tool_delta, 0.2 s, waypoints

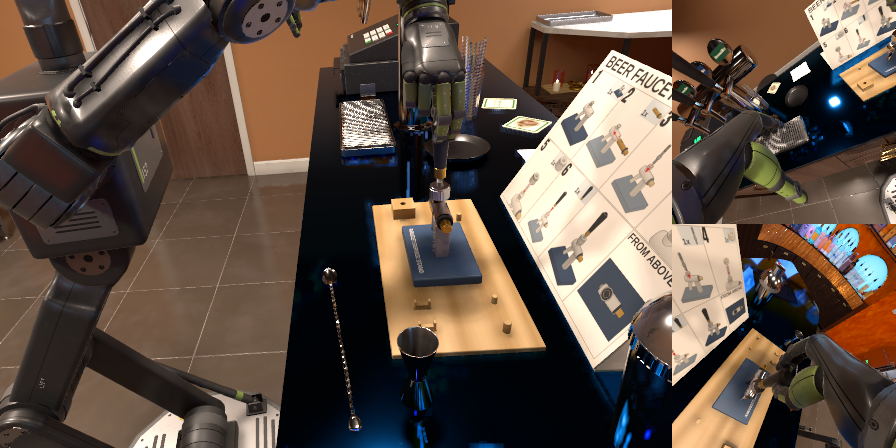R 129 238 617, 0 100 0, 3 0 -100, 19, tips 15 30 124, 24 63 125, 6 64 125, -10 43 56, -22 42 51. L -152 156 1001, 0 100 0, -99 0 -14, 96, tips 15 12 123, 21 -106 124, 4 -106 125, -13 -107 122, -28 -104 102. Base. Camera 1406, -4 53 85, 100 8 0

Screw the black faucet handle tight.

R499499500500500406508t500497500i500504500m500503500r500499500l501499501 L501501500500500500500 B500500500
